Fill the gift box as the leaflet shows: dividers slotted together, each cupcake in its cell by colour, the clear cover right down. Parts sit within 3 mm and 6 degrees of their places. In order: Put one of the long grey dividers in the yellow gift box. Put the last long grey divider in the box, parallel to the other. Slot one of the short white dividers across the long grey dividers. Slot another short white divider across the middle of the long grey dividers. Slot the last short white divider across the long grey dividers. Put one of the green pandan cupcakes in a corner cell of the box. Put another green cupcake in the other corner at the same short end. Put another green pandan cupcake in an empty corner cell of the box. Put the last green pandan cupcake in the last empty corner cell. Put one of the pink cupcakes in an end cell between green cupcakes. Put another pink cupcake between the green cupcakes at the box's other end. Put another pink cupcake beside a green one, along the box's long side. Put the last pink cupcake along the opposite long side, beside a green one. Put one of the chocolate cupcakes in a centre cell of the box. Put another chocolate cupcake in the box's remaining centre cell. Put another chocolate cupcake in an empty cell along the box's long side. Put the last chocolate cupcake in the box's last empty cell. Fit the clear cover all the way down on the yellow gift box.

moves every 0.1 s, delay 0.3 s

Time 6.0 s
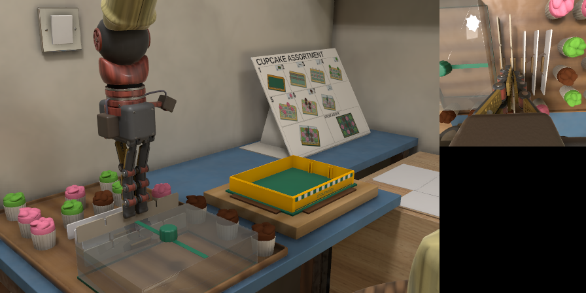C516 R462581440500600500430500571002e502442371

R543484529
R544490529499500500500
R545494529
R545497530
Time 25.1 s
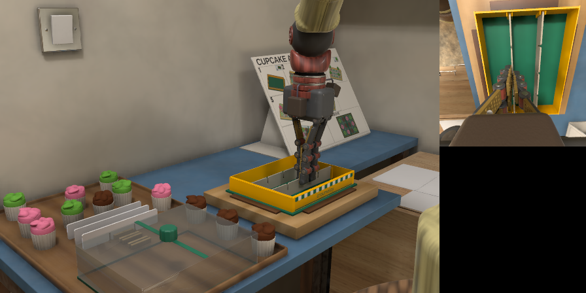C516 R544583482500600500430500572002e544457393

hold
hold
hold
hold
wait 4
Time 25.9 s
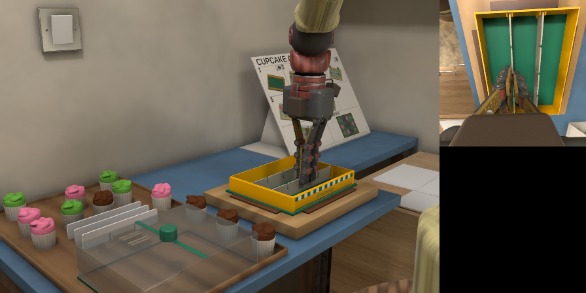C516 R543583482500600500430500572006e544456393

hold
R501493499
R499488498
R493482495
R485480491
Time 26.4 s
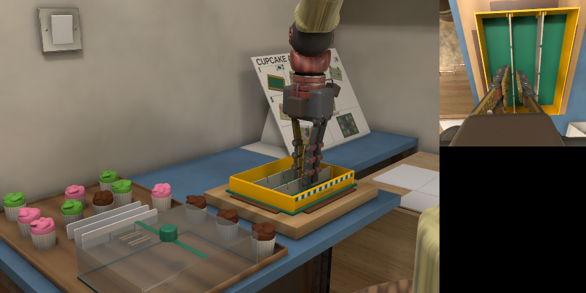C516 R543583482500600500430500572014e544456393

R471481486
R460486481
R453490478
R452493478
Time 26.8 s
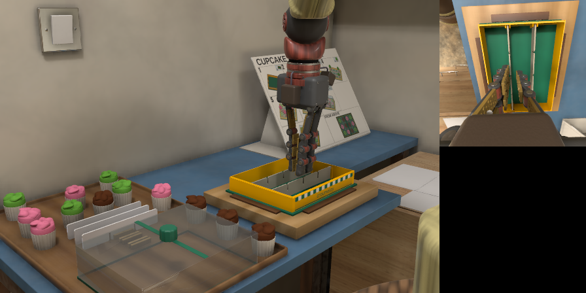C516 R540577481500600500430499572014e542452391

R453496478
R453497477
R452497478
R452498477
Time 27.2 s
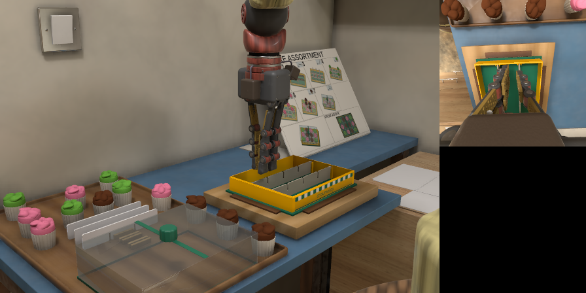C516 R518572471500600500430500572014e532445385

R452498477
R453498477
R453498478
R452498478
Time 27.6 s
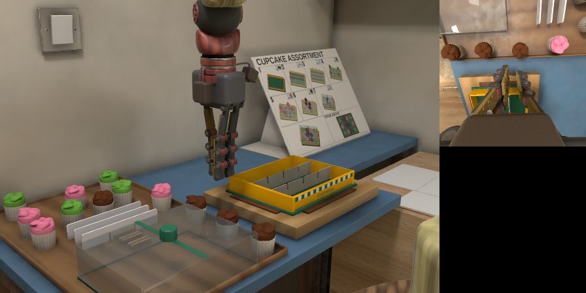C516 R500572463500600500430500572014e522442380

R453498478
R455498478
R460498481
R467498484
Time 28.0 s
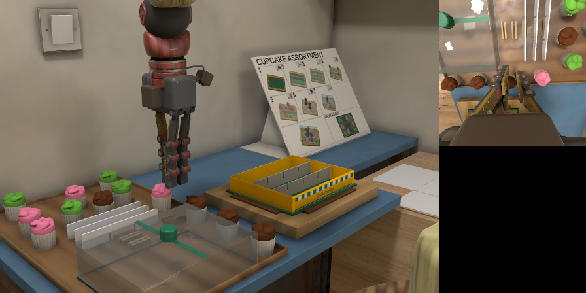C516 R476572452500600500430500572014e511441375

R477498489
R485498492500500500500
R493498495
hold
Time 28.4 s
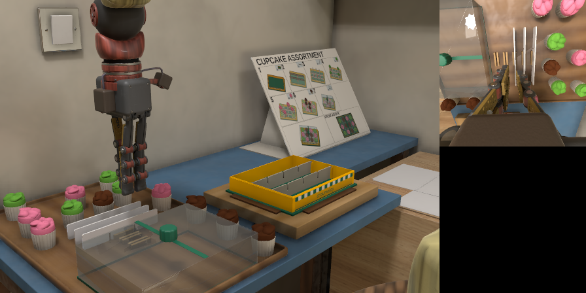C516 R459572445500600500430500572014e502441371

hold
hold
R501498499
R501499499
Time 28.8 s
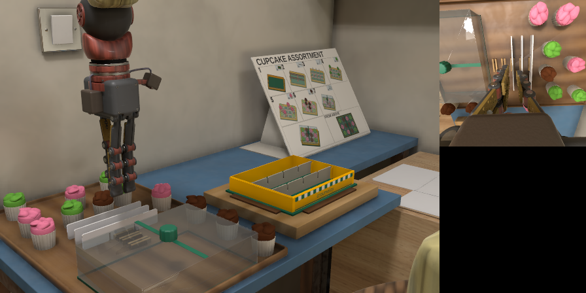C516 R456572443500600500430500572014e500442370

R501505499
R501513498
R501522498
R500525499
R500523499
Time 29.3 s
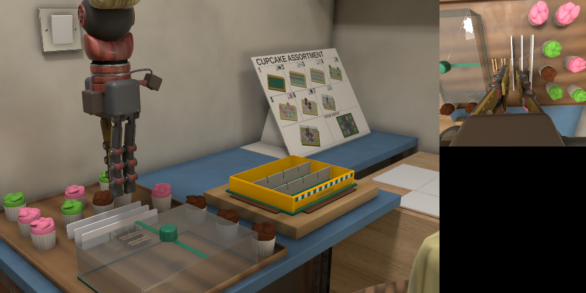C516 R456573444500600500430500572014e500442370

R500519499
R501513498
R501510498
R501504499
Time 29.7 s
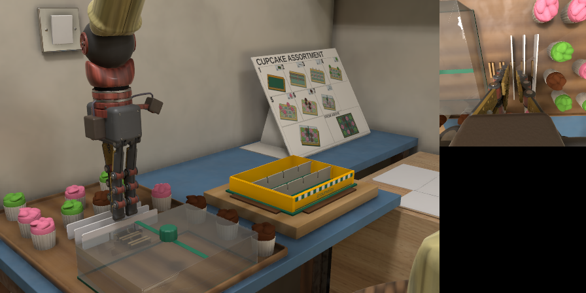C516 R456584444500600500430501572014e498448374

hold
hold
R501498498500500501486
hold
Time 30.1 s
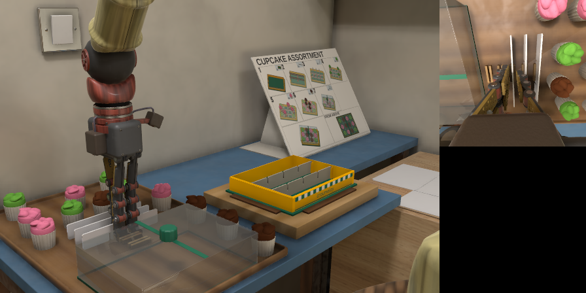C516 R456590444500600500430500572014e497451375

hold
R500497499
hold
hold
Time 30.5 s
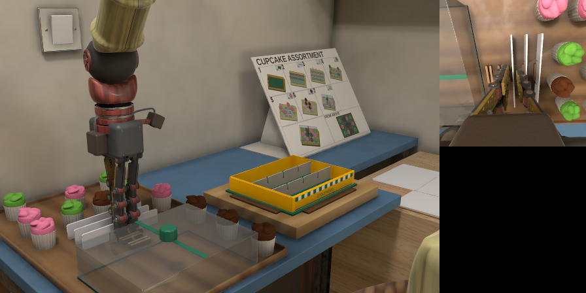C516 R457590443499600500430500572014e497451375

hold
hold
hold
hold
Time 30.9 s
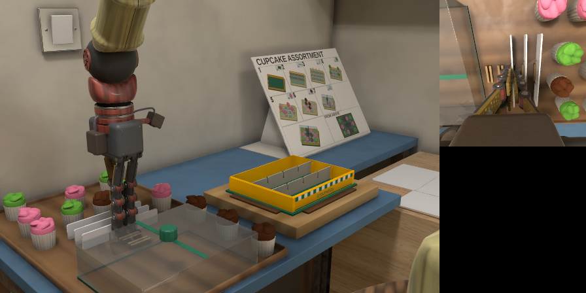C516 R456589443499600500430500572002e497451375

R500493499
R501487499
R502480500
R505475501
R513470504500505500500
R521467508500510500500
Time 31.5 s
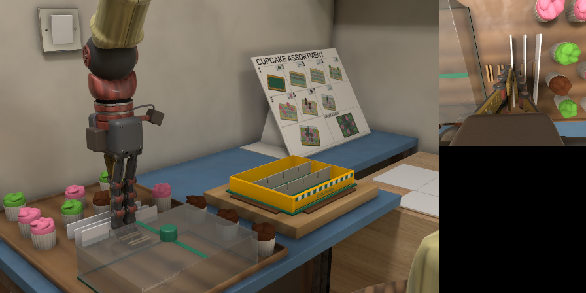C516 R456587444499600500430500572002e498450374

R526473510499514500500
R528481512499517500500
R528488512500518500500
R527490512500518500500
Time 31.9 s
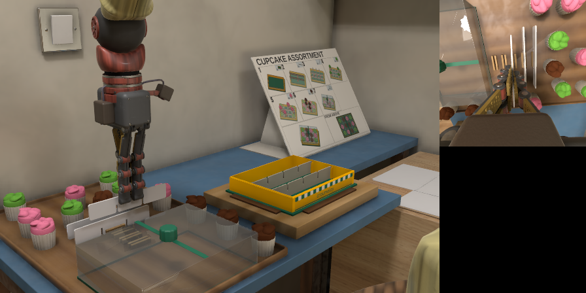C516 R461576446499600500436499576002e503443372

R528492511500518500500
R528494511500519500500
R528496510500519501500
R528497511500518501500
